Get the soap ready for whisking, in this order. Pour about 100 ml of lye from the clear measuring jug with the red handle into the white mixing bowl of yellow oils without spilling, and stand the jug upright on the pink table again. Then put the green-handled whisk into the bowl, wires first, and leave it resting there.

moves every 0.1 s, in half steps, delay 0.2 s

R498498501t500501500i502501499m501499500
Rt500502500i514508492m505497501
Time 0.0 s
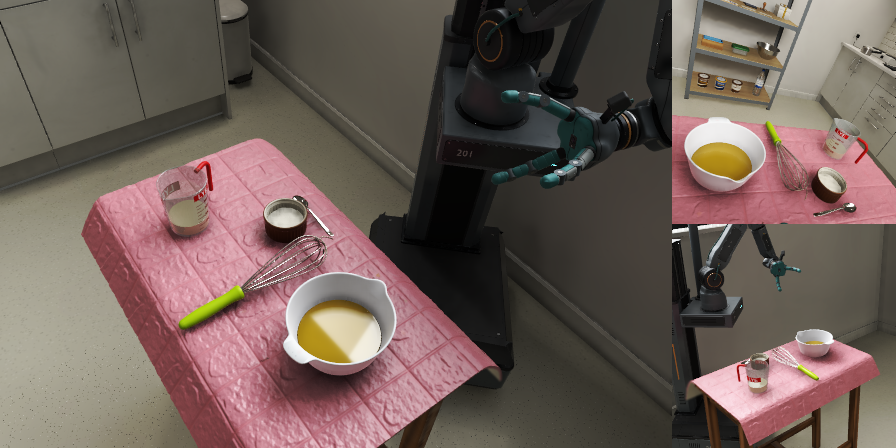C546 R573624408404508473475516595142t500418647i571541647m429541647e618548456

Rt500520506i517510489m519489506
Rt500528507i516509489m519489505
Rt500528505i511506491m519489503
Rt500529502m519489502
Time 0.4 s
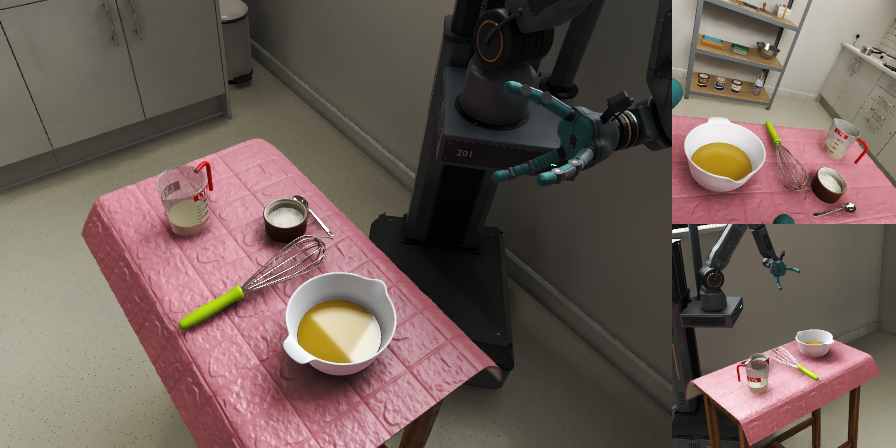C546 R573624408404508473475516595142t500424648i581547641m436537649e618548456

Rt500523500i503502497m519489500
Rt500518499m519489499
Rt500510498m519489497
Rt500507497m518490495
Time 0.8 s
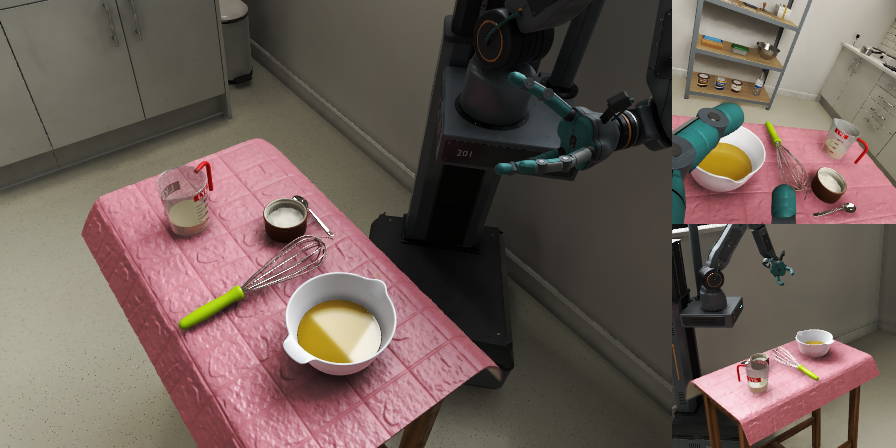C546 R573624408404508473475516595111t500462654i592553632m460523653e618548456

Rt500506497m516491495
Rt500508496m511494497
Rt500507496
hold
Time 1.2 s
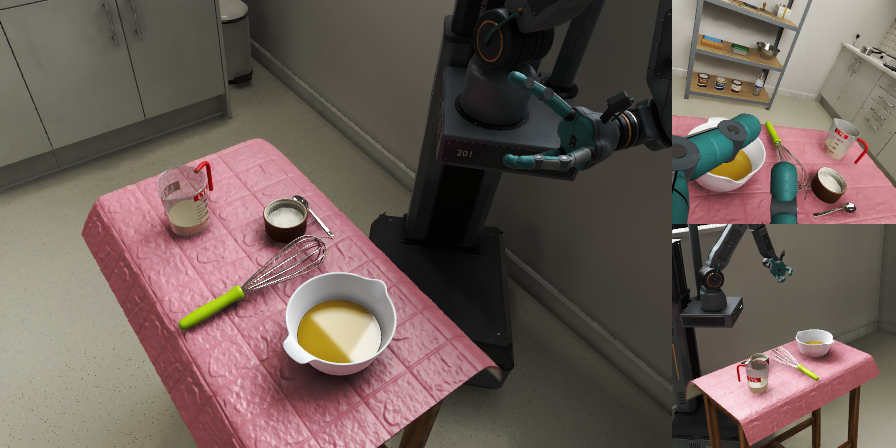C546 R573624408404508473475516595084t500475650i592553632m484509648e618548456

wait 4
R497498502
hold
hold
hold
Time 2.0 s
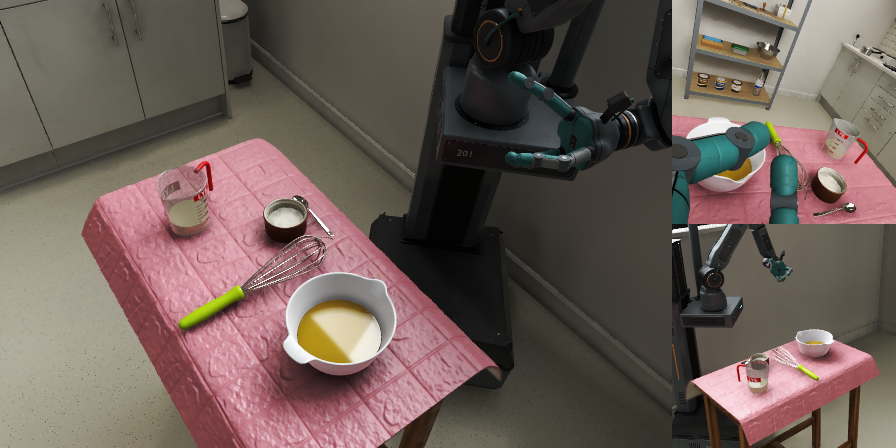C546 R573624408404508473475516595076t500481647i592553632m488507647e618548456

R487506502499502498500
R471514503496504498500
R444526507492508496500
R421536513487512495500
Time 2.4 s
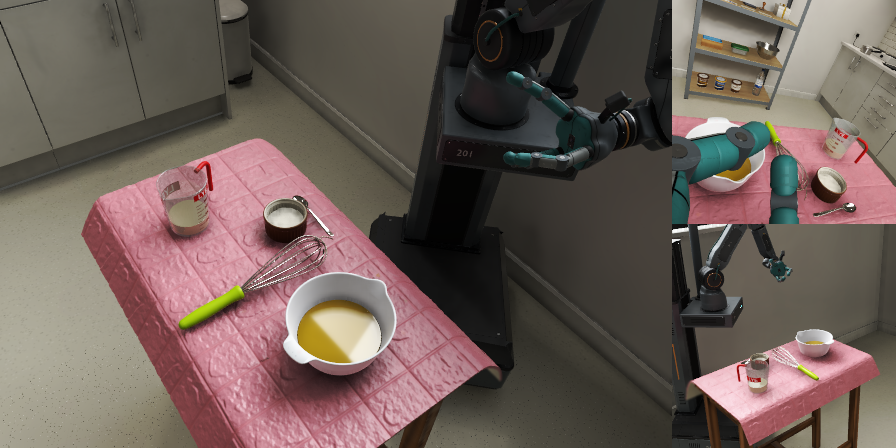C546 R572624408404508473475517595076t500481647i592553632m488507647e618548456

R400544517483516492500
R389548518479520490500
R384550519475522488500
R383552520472524488500
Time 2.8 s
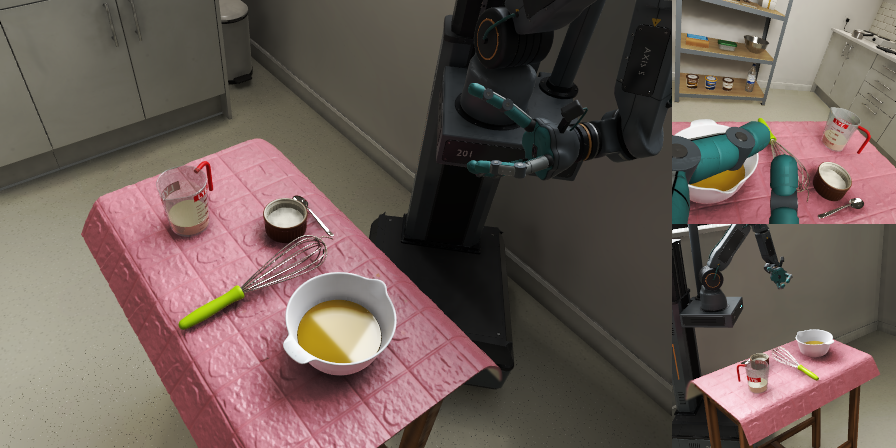C546 R557631410402510481484526595076t500481647i592553632m488507647e612550450

R384552519471526486500
R384550519471528486500
R387550519468530485500
R389548518468530485500
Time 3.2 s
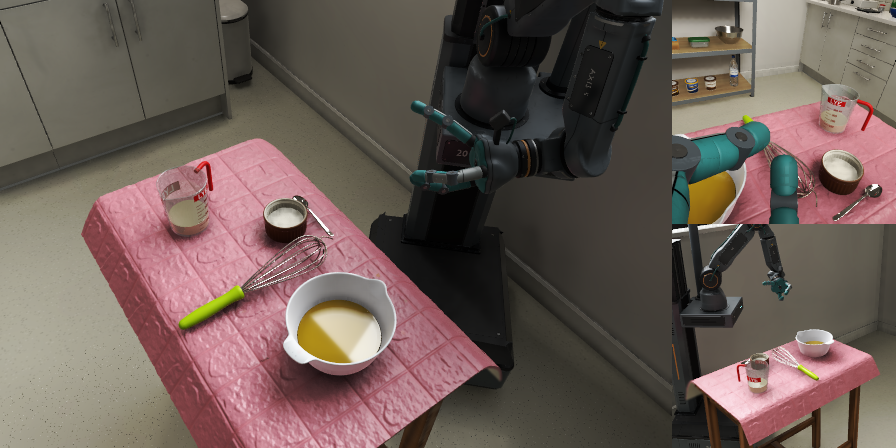C546 R536641413401515494501542591076t500481647i592553632m488507647e599555441

R390548520468528485500
R392546519468528485500
R392546519468528485500
R390546517468528485500
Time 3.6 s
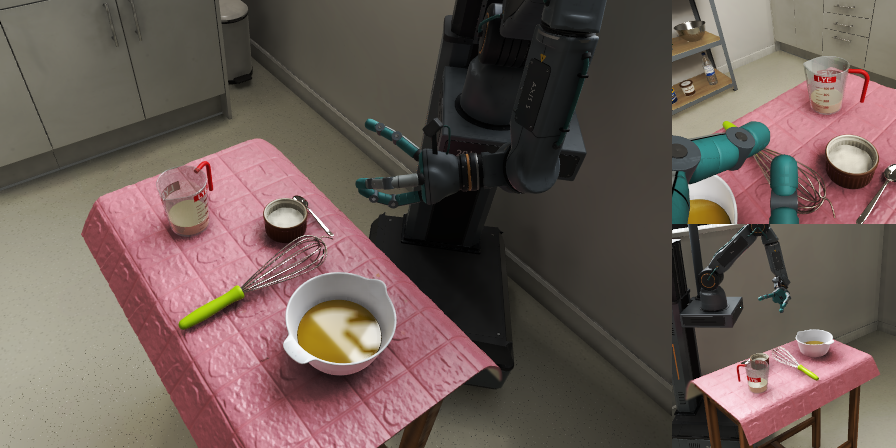C546 R519649416403523507519556581076t500481647i592553632m488507647e583560437

R387548519468528485500
R385550520468528485500
R384550521469528487500
R383550520472526488500
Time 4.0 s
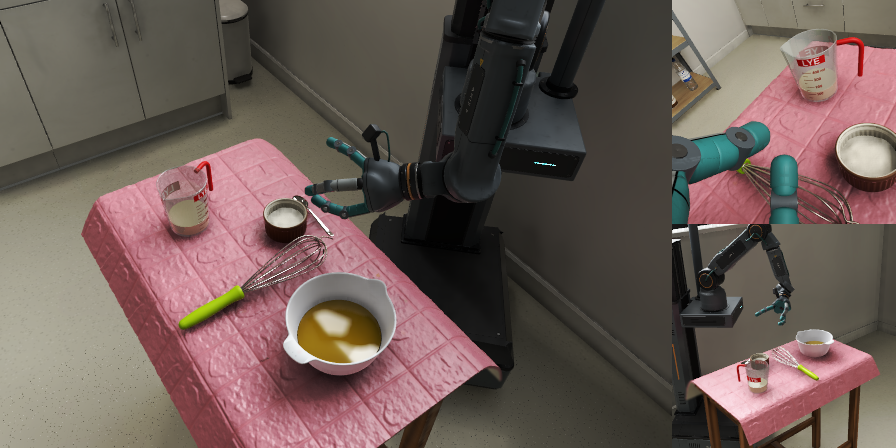C546 R496659420409536519540569561076t500481647i592553632m488507647e567564437

R383550520475524488500
R384550521476520490500
R384550521479518490500
R385548520483514492500
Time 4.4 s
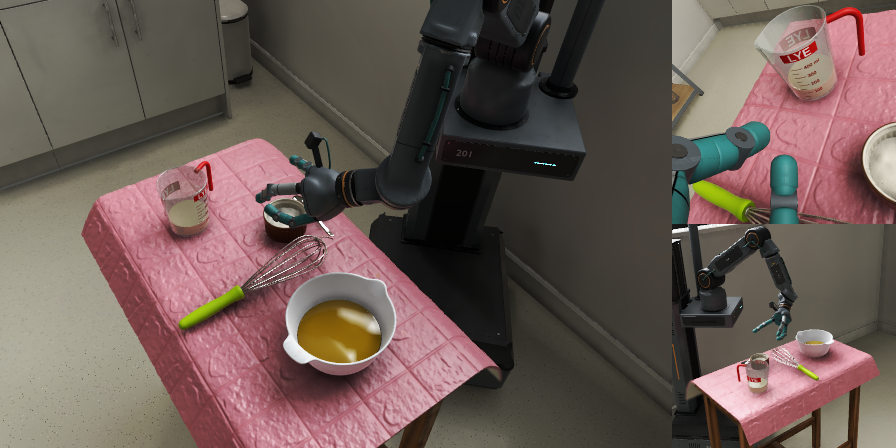C546 R475669424416547527554574540076t500481647i592553632m488507647e552571439

R392546519488508496500
R403542518
R425534515497500499500
R449522511
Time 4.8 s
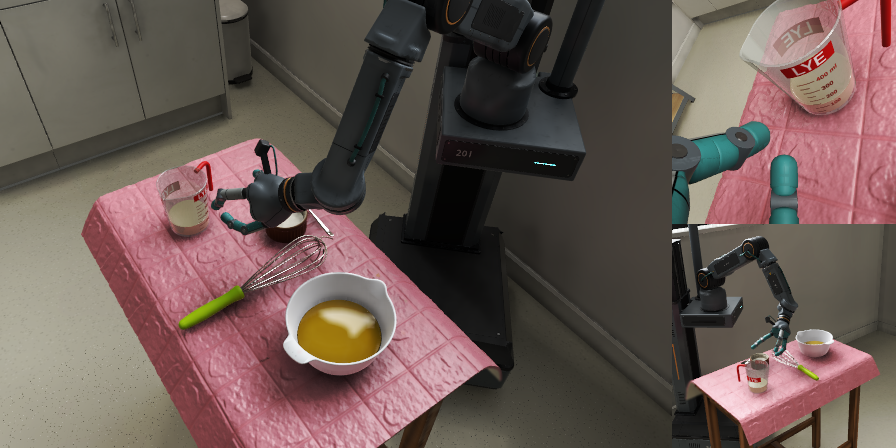C546 R455678427420553529560575528076t500481647i592553632m488507647e537580443

R475510505
hold
hold
R500498500
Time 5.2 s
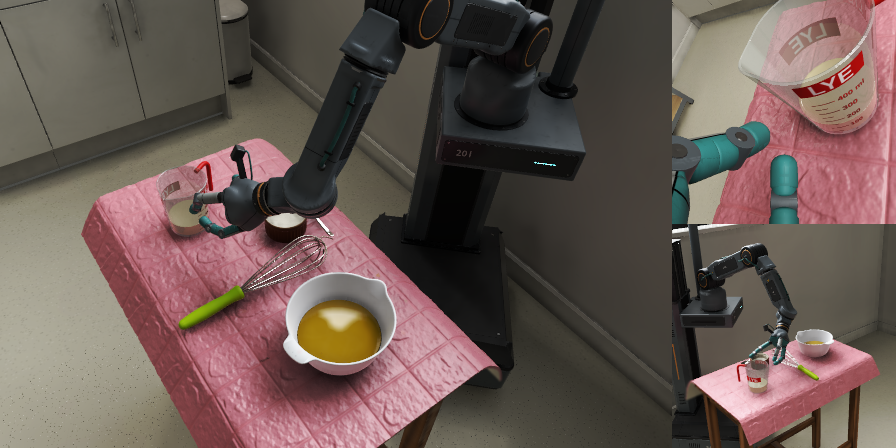C546 R446682429420553529560575528076t500481647i592553632m488507647e530586445

hold
R498500501
R495504503
R487512509
R473524514
R462536519
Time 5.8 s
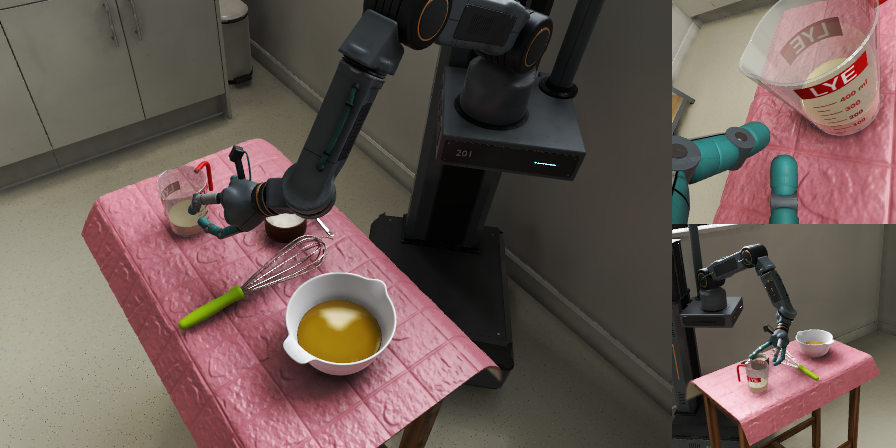C546 R445683429420553529560575528076t500481647i592553632m488507647e530587445

R455542523
R454544524501500502500
R458536524
R465530519
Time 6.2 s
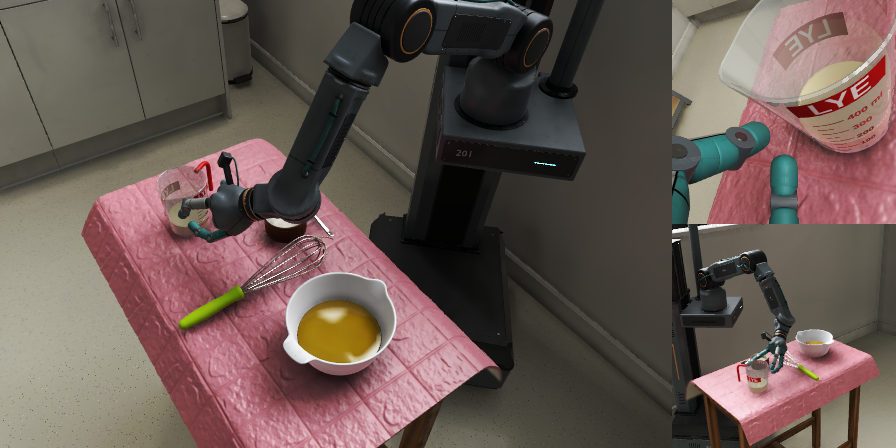C546 R439689432420553529560575528076t500481647i592553632m488507647e525593446

R474522515500500500500
R482516512
R488510508
R493506507
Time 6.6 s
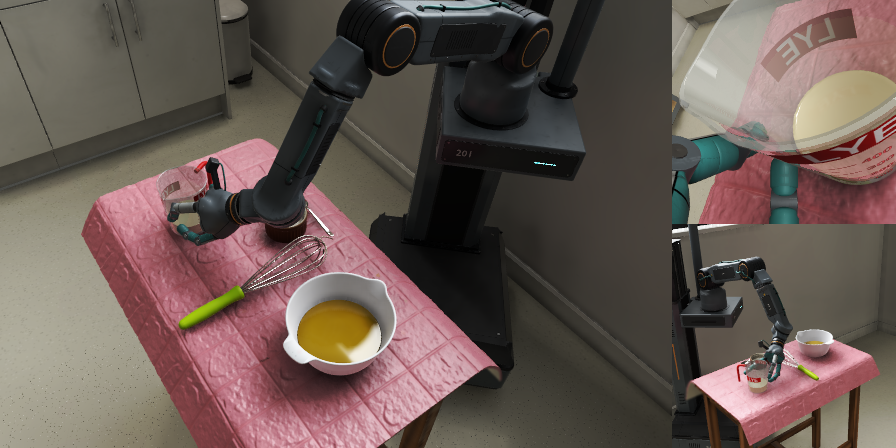C546 R432695435420553529560575528077t500481647i592553632m488507647e521600448

hold
Rt500499500
hold
hold
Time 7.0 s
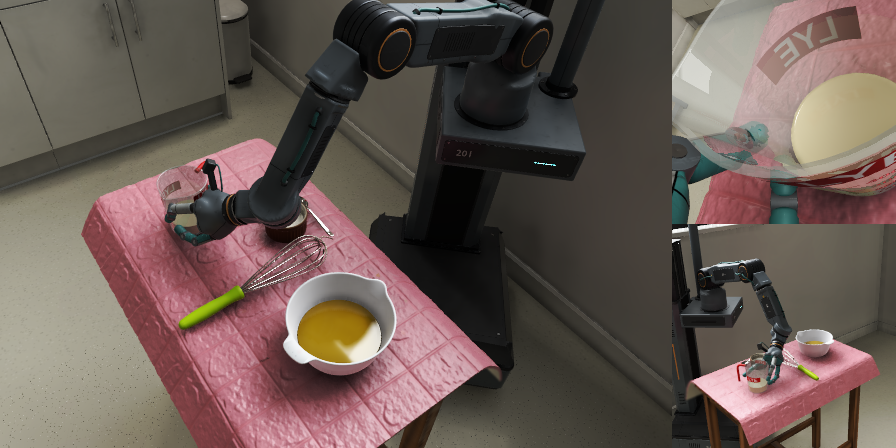C546 R430697436420553529560575528077t500481647i592553632m488507647e519602449

Rt500501500
Rt500501500
R504496499
hold
hold
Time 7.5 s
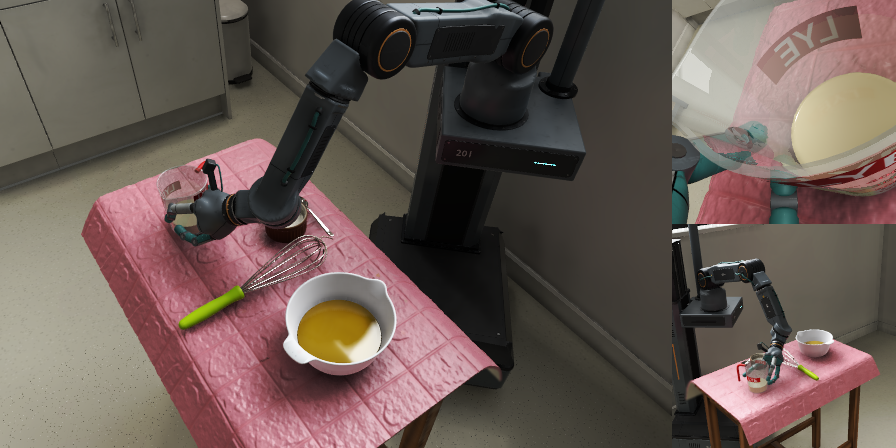C546 R431697436420553529560575528077t500481647i592553632m488507647e519602449

hold
Ri495497505
Ri485491512
Ri483490512
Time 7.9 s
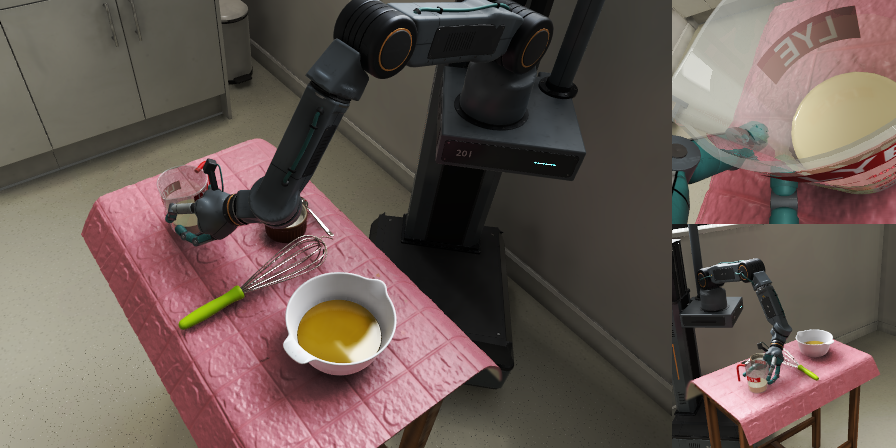C546 R431696436420553529560575528077t500481647i592553632m488507647e520602449

hold
Ri491495504
Ri490494504
Rt500501499i487493505m500501499
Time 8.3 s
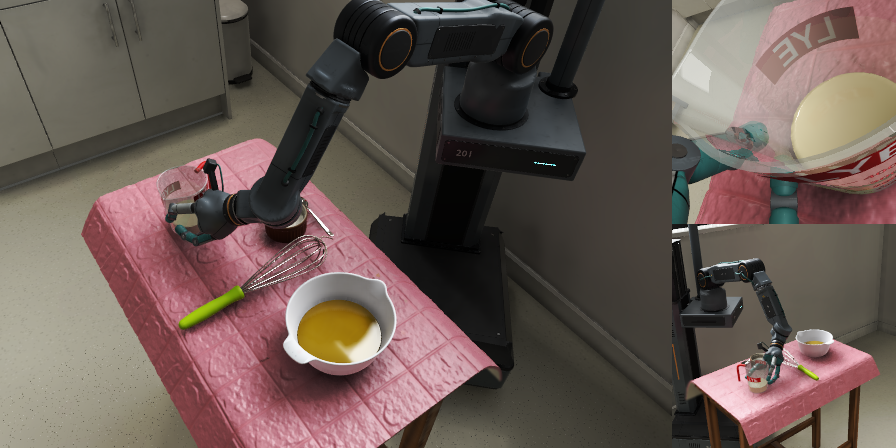C546 R431696436420553529560575528067t500481647i579545643m488507647e520602449

Rt500502498i484491506m501501499
Rt500504498i481490507m502502499
Rt500506497i481489507
Rt500507497m504503499
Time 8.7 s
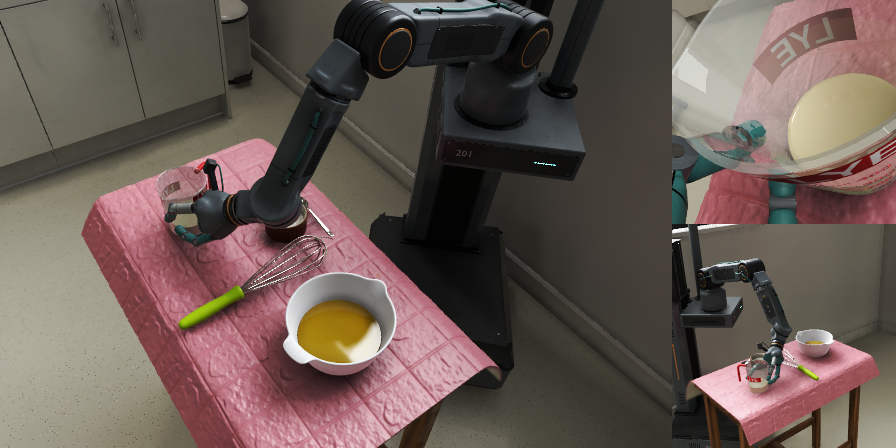C546 R431696436420553529560575528065t500479647i575544643m487506647e520602449

hold
hold
R501492502
R501484502
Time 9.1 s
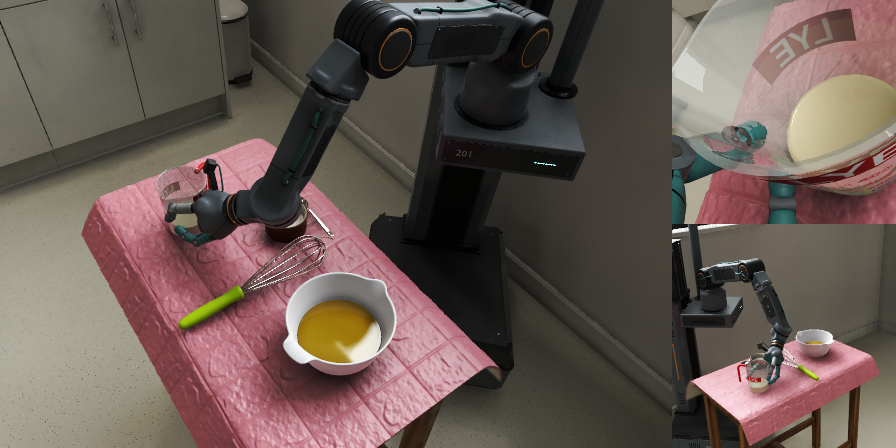C546 R431696436420553529560575528065t500479646i574543644m487506646e520602449

R503464501
R505440497
R516414491500494500500
R532396483500486500500
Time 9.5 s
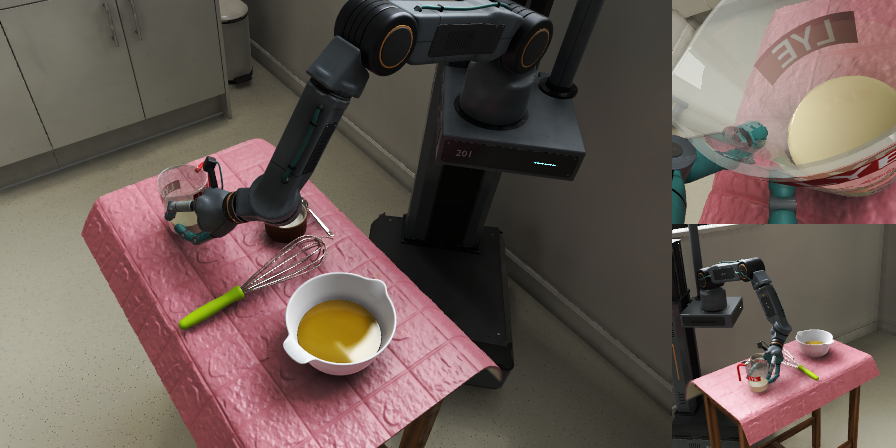C546 R431695436420553529560575528065t500480646i573545644m487506646e520600449

R556398472500480500500
R577414460500474500500
R595442447502470499500
R603464442502466499500
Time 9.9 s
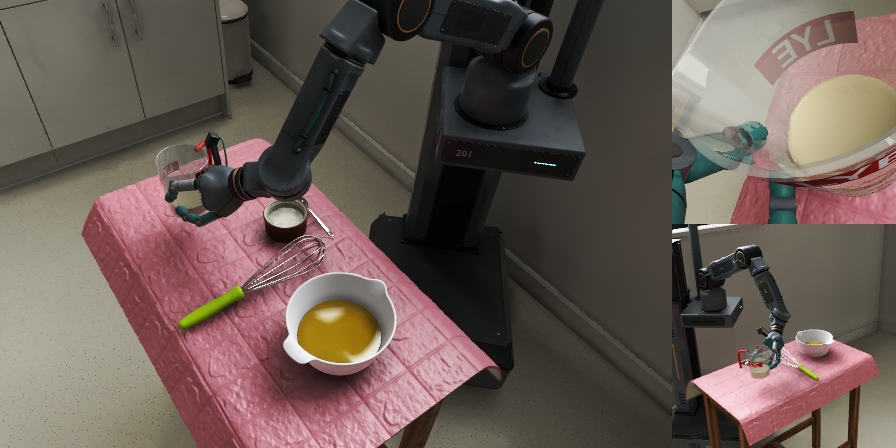C546 R436678433418553523558575532065t500480646i573545644m487506646e526584451

R608484438502464499500
R611494439500462500500
R611498439500460500500
R611500439500460500500
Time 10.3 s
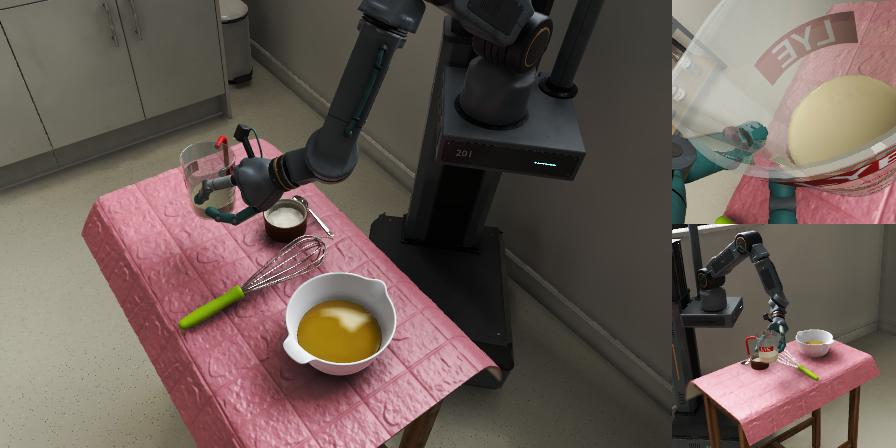C546 R453671423415553506550575543065t500480646i573545644m487506646e537572450

R609500440500460500500
R608500438503462501500
R605500440509464503500
R601500443519466506500
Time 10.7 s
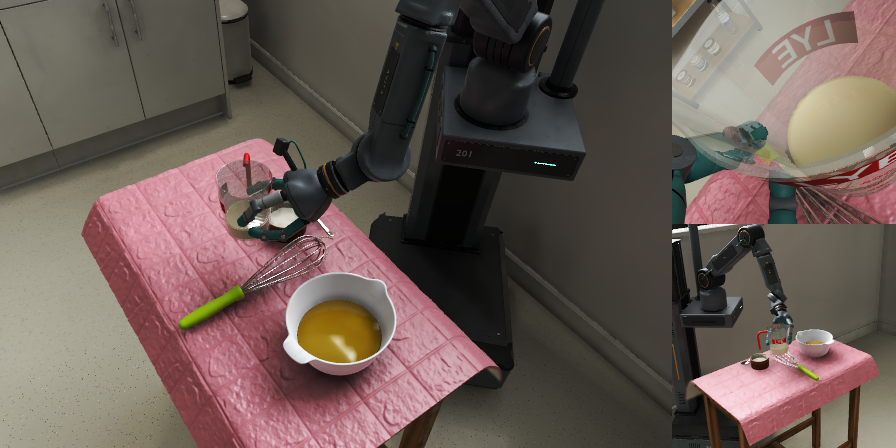C546 R473671411416553485538575554065t500480646i573545644m487506646e546566447

R595498444527470511500
R588498447530476511500
R581498452527480511500
R571500459522484507500
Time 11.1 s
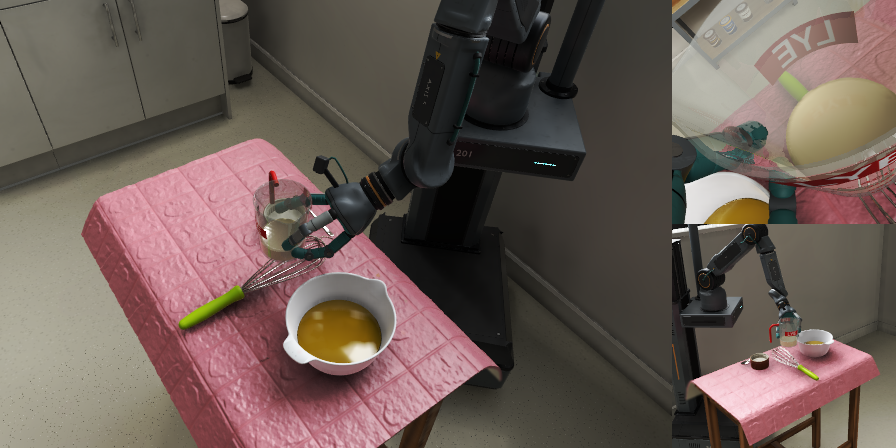C546 R492671400419552473522570568065t500480646i573545644m487506646e556565442

R556498469515488504500
R539498478
R521498488
hold
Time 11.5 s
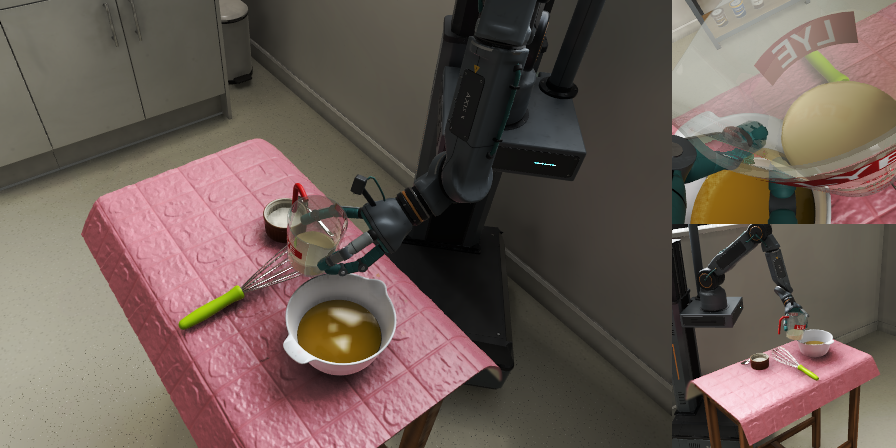C546 R505671392419552471511561579065t500480646i573545644m487506646e566565437

R503498501500498500500
hold
hold
hold
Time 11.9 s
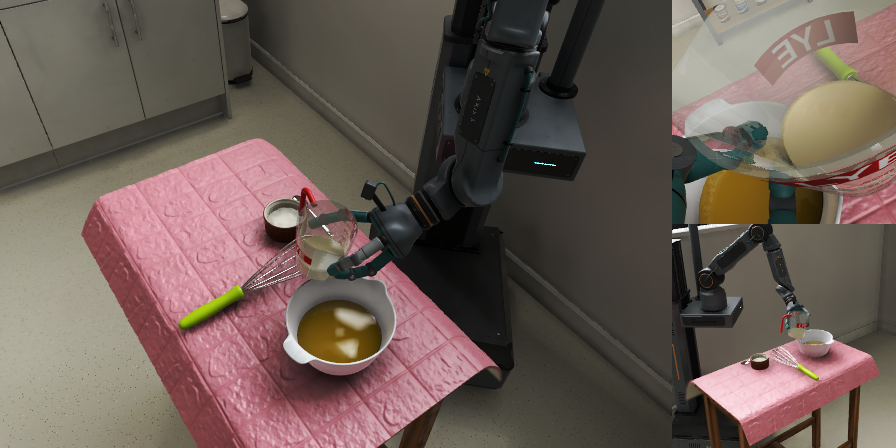C546 R508671390419552471510560580065t500480646i573545644m487506646e568566436

hold
hold
R498496501
R497496502
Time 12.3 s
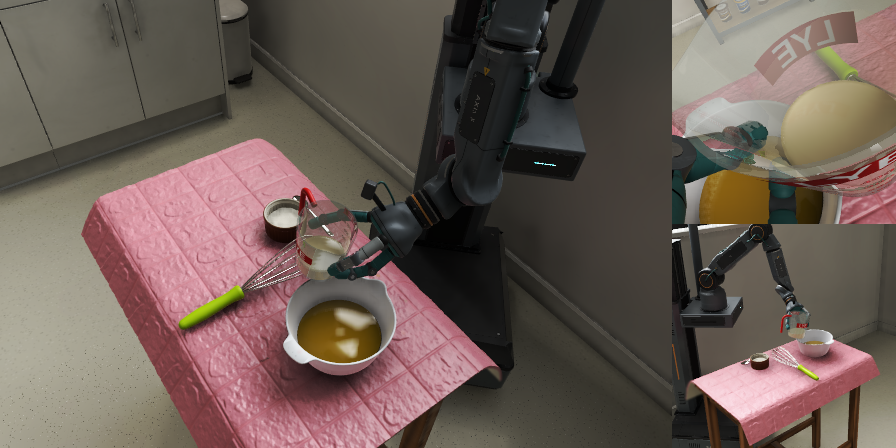C546 R508671391420552470509560580065t500480646i573545644m487506646e568565436

hold
R499498503
hold
hold
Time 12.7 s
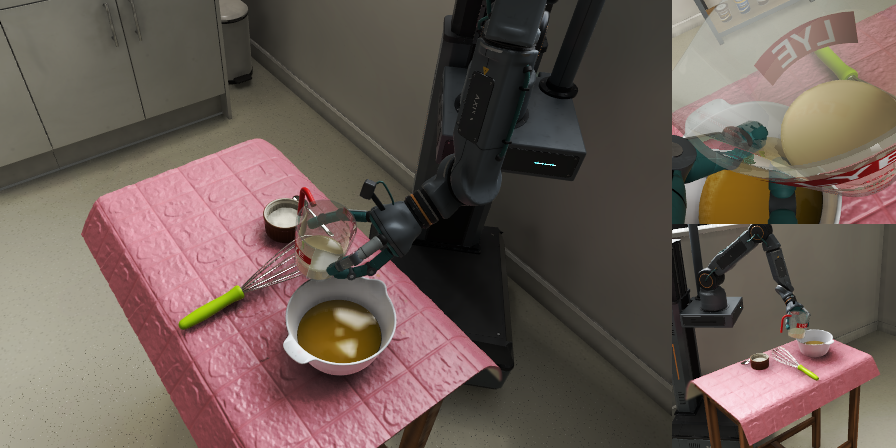C546 R507671391420552470509560580065t500480646i573545644m487506646e567565436

R499498503508500504500
R497500507517500508500
R495502511528500512500
R495504513536500514500
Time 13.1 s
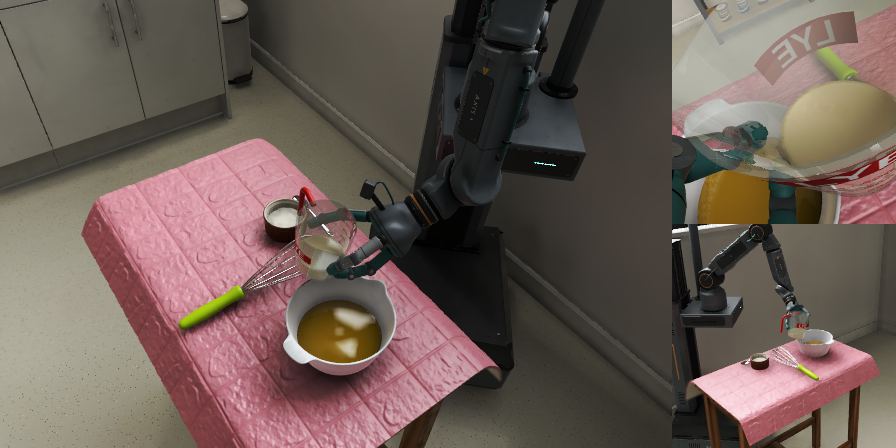C546 R507671391420552470509560580065t500480646i573545644m487506646e568565436

R496504512533500513500
R496502512528500512500
R497502509524500510500
R497502509524498510500
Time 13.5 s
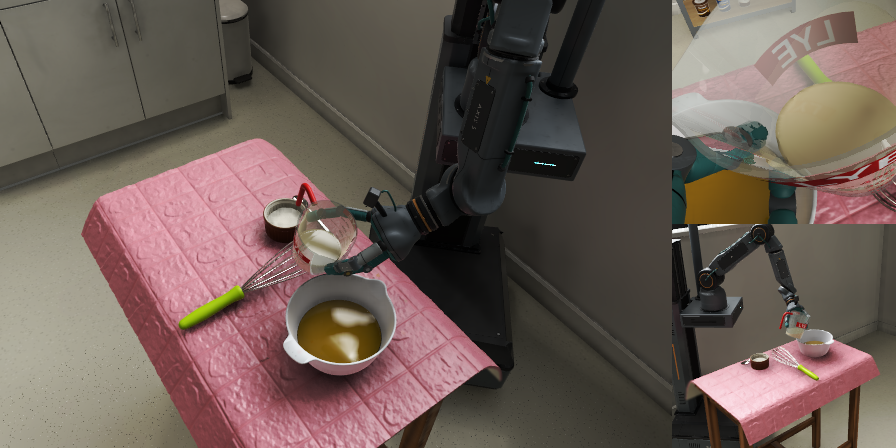C546 R506672393416550480505543590065t500480646i573545644m487506646e569568433

R497504507524498510500
R497502507522500511500
R497504507521500510500
R497504507522500511500
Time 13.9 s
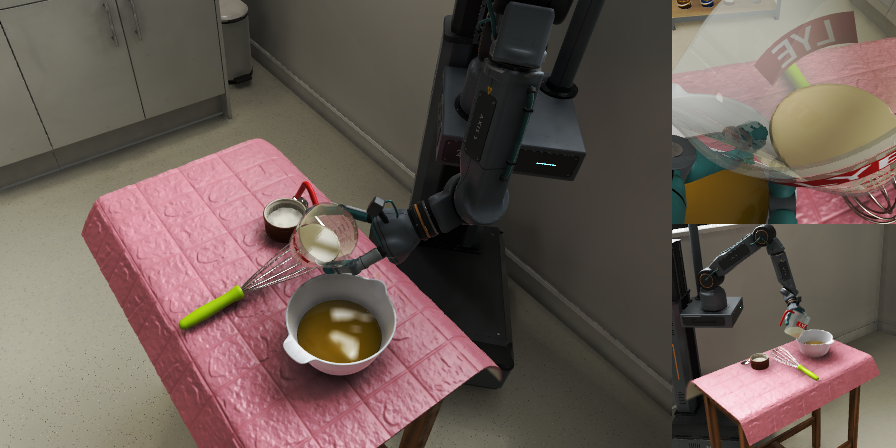C546 R505673394413547487502530595065t500480646i573545644m487506646e569571431

R497504509529500514500
R496506512534500518500
R496508512537500518500
R495504511537500518500
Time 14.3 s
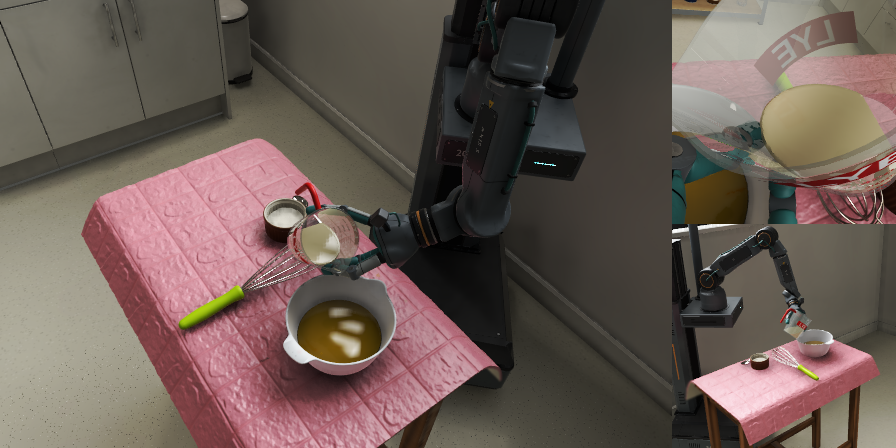C546 R505674396409542494500516599065t500480646i573545644m487506646e570575428

R497500509533500516500
R496498508530500516500
R496496508525500515500
R497496507522500511500
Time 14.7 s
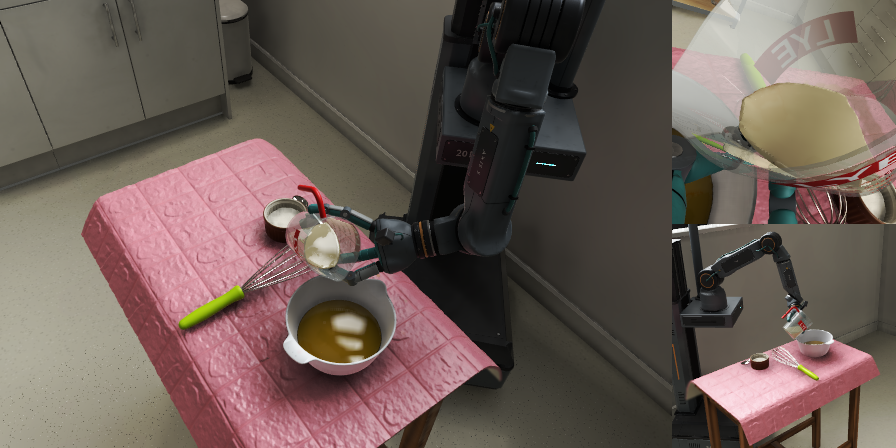C546 R504675398405532502500493600065t500480646i573545644m487506646e571581424

R499494506520500511500
R499494506520500511500
R498494504521500513500
R498494504522500511500
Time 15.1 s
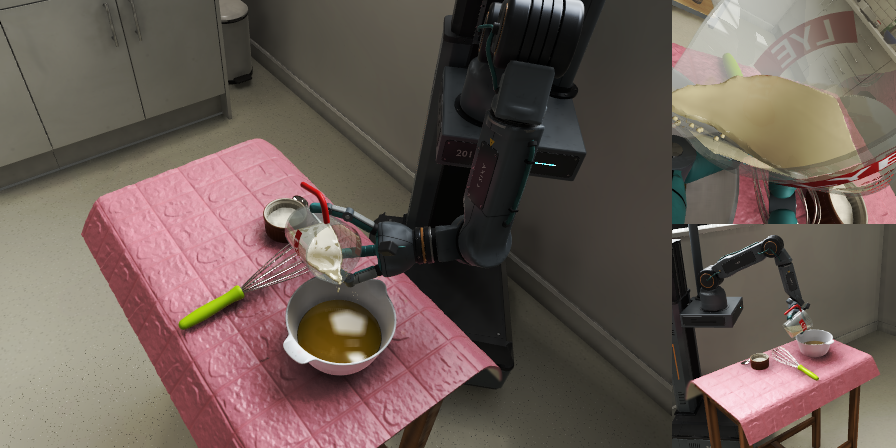C546 R503674399403524506501479598065t500480646i573545644m487506646e571585422

R499492506521500510500
R501490504520500511500
R499486503517500510500
R500488500516500509500
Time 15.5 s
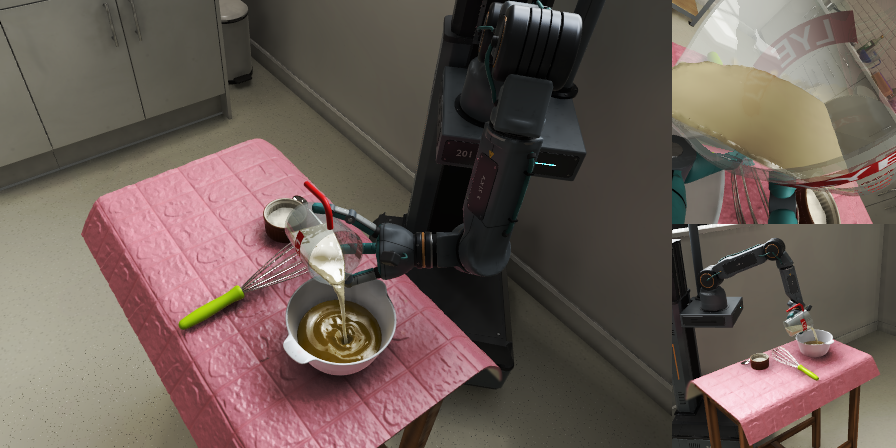C546 R503674400402517509502466594065t500480646i573545644m487506646e571589420

hold
hold
hold
hold
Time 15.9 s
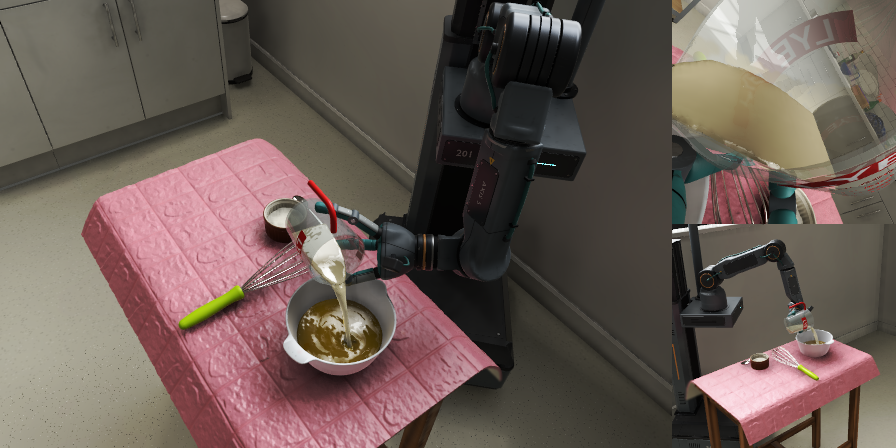C546 R503672399401511510504457590065t500480646i573545644m487506646e571591419

R499498503
hold
R499502503492500496500
R501506502484500491500
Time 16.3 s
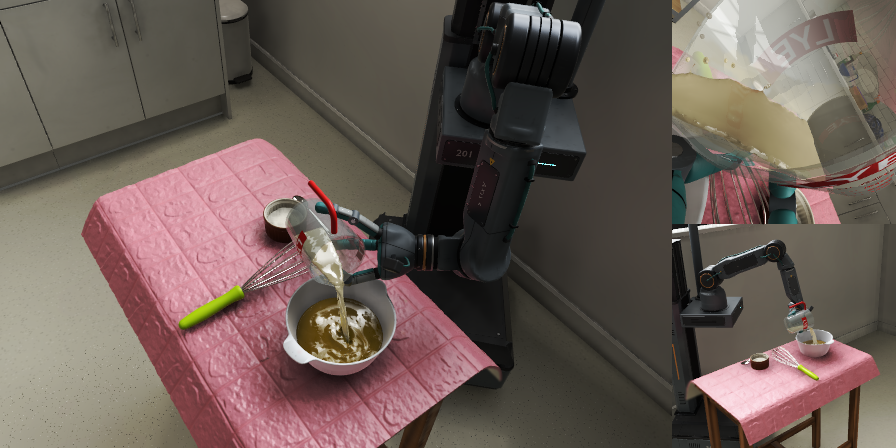C546 R503672399401510510504457590065t500480646i573545644m487506646e571591419

R502508499474500486500
R502508499467500484500
R502506496462500480500
R504504495462500480500
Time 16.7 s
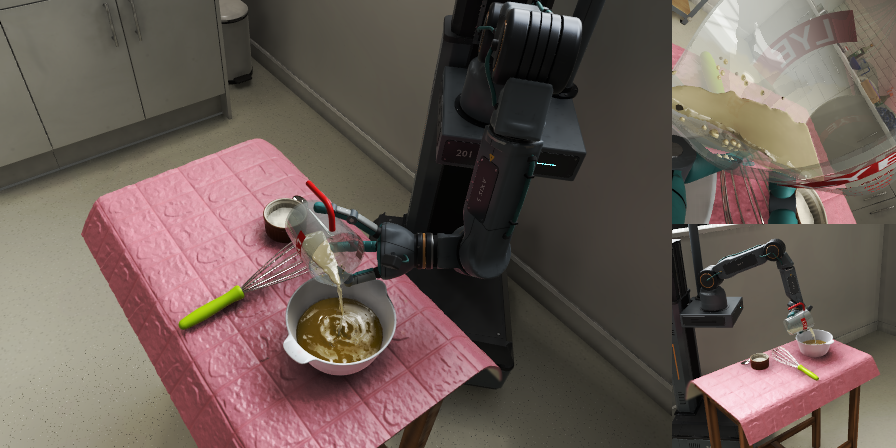C546 R503673399402516509503464593065t500480646i573545644m487506646e571589420

R504502492462500480500
R504502492462500480500
R504496492460500481500
R505492494462500480500
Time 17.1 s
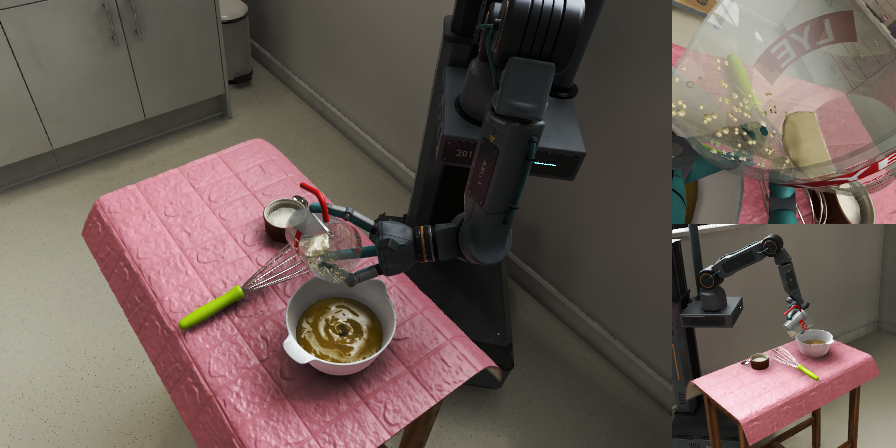C546 R504675398404529504500486599065t500480646i573545644m487506646e571583423

R504488492462500480500
R506486491462500480500
R505486489462500480500
R507484488462500480500
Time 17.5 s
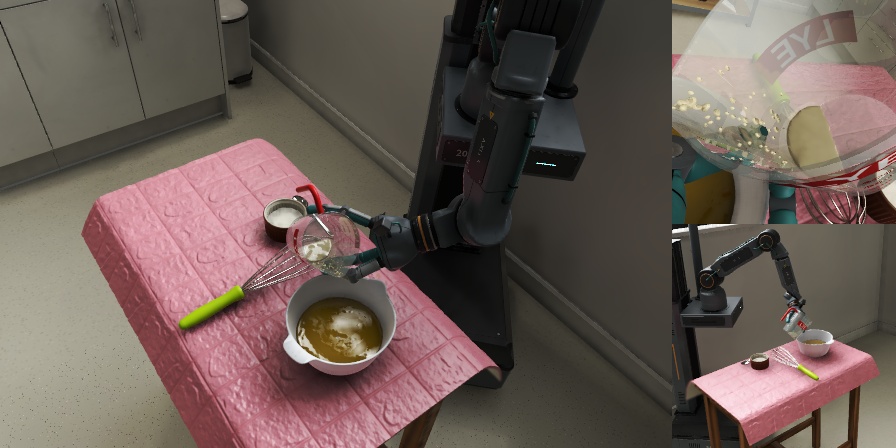C546 R504675396409540495499511599065t500480646i573545644m487506646e570576427

R507486488462500480500
R508488487462500480500
R509490484462500480500
R509490484463500482500
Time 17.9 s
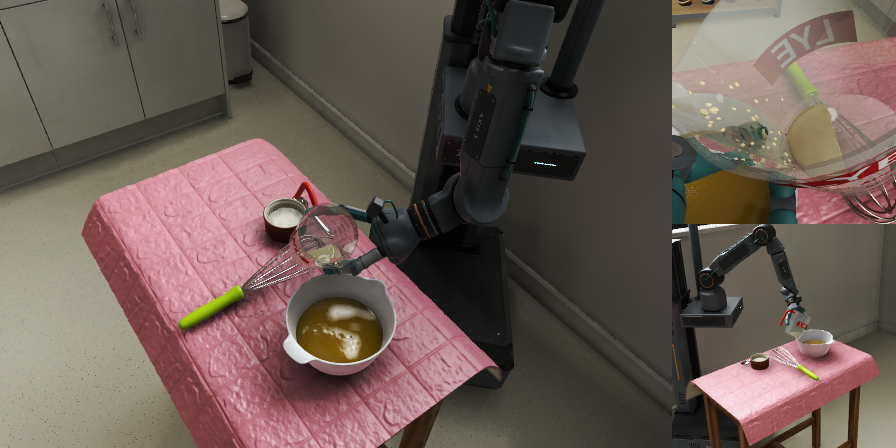C546 R506673394414548486502531595065t500480646i573545644m487506646e569569432

R510488483463500482500
R510486483463500482500
R510486483463500482500
R507488485467500484500
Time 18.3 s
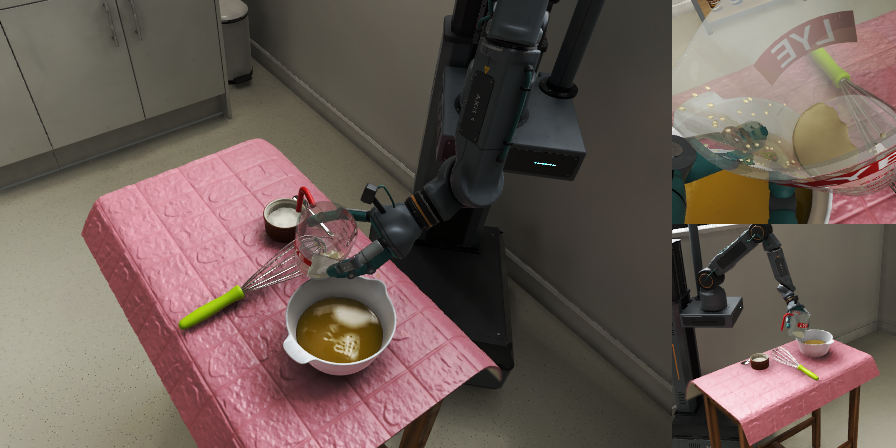C546 R507672391420554474507552585065t500480646i573545644m487506646e568565436

R507490488475500488500
R504490492483500492500
hold
R502496499496500498500
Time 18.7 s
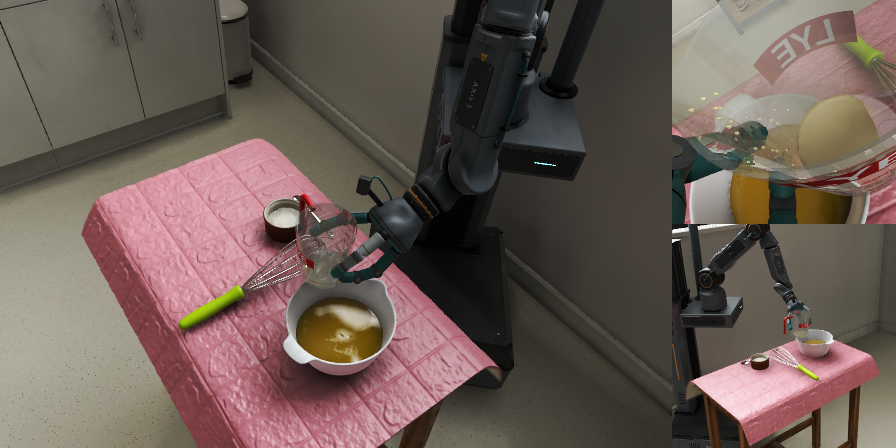C546 R509669387426555461514569571065t500480646i573545644m487506646e567562439

hold
hold
hold
hold
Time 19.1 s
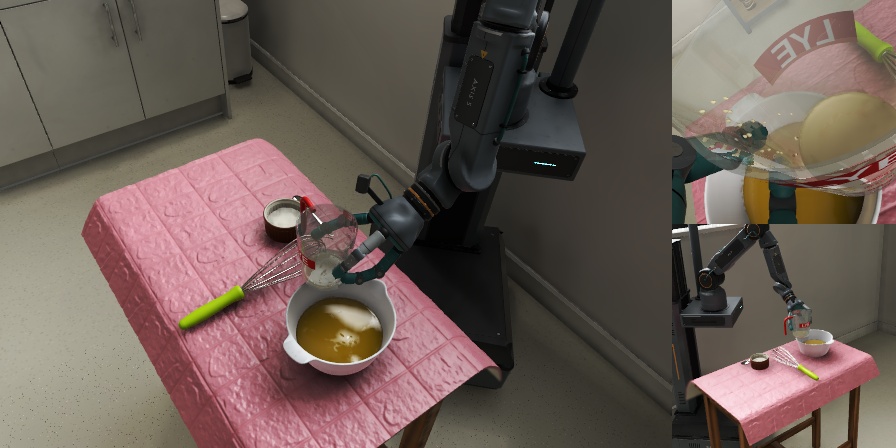C546 R510669386427555459516571568065t500480646i573545644m487506646e567561440

R490498507
R479498515500504500500
R460498527500508500500
R443498537500512500500
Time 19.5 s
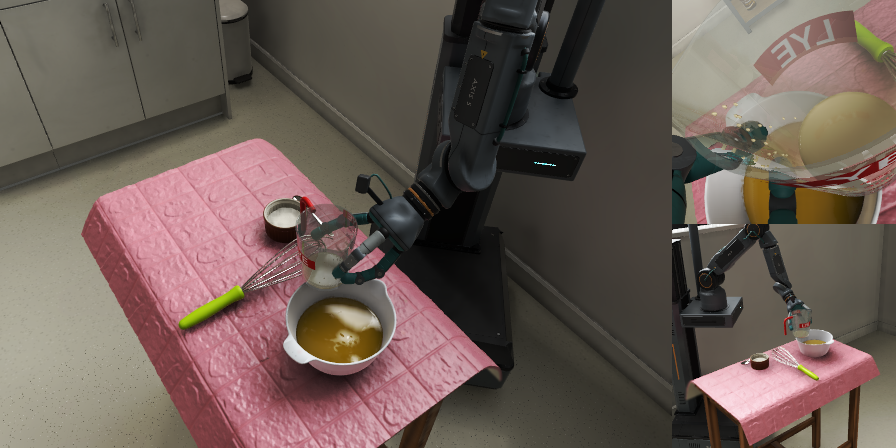C546 R509669386427555459516571568065t500480646i573545644m487506646e566561440

R425498549501520502500
R410498559501526502500
R402498565500532500500
R397498566500536500500
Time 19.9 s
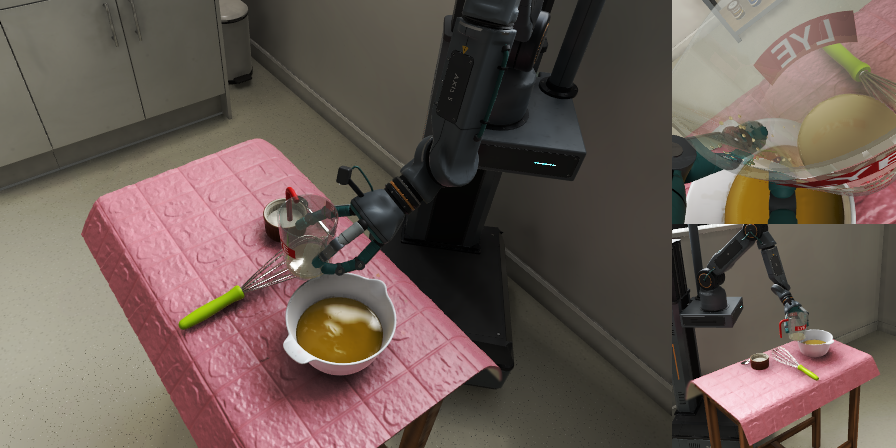C546 R500669392425555464521571567065t500480646i573545644m487506646e561562442

R395496567500538500500
R395496567500540500500
R395498567500542500500
R395498567501542502500
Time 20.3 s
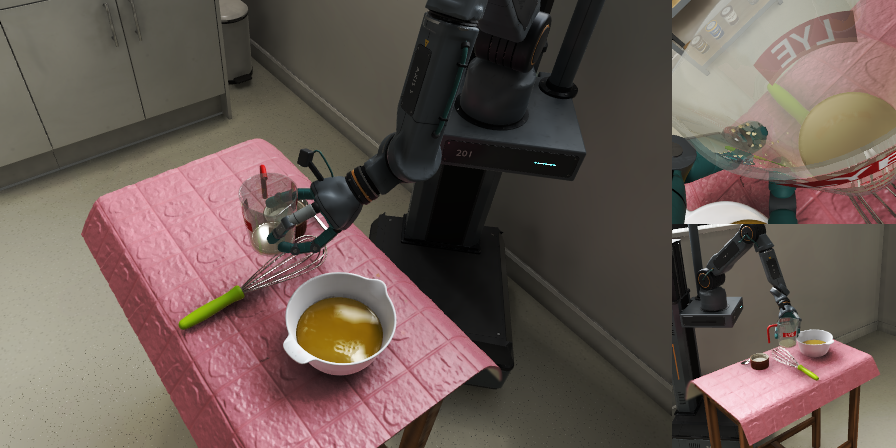C546 R484669403420555478533571562065t500480646i573545644m487506646e552564446

R395498567501542502500
R395498567501540502500
R395502567498538501500
R397510566498536501500
